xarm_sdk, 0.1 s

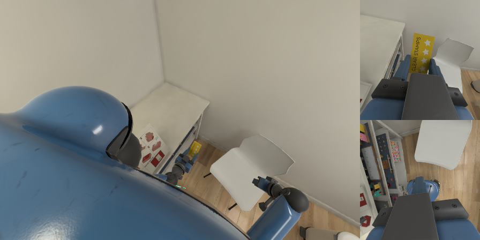R 432 -214 188, 32 25 -92, 12 -97 -22, 0. L 362 150 193, 94 0 -35, 0 -100 0, 49. Base. Camera 93 44 912, 48 36 -80, 60 -80 0
right.set_servo_cartesian([431.9, -213.8, 188.4, -166.5, -19.6, 2.3])
right.set_gripper_position(0)
left.set_servo_cartesian([361.5, 150.0, 193.2, -179.8, -69.7, 0.0])
left.set_gripper_position(447)
base.move(0.0, 0.0, 0.0)

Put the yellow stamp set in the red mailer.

right.set_servo_cartesian([430.0, -213.6, 189.3, -166.6, -19.7, 2.3])
left.set_servo_cartesian([359.9, 150.2, 193.9, -179.8, -69.9, 0.0])
left.set_gripper_position(413)
base.move(-20.0, -6.4, 2.8)
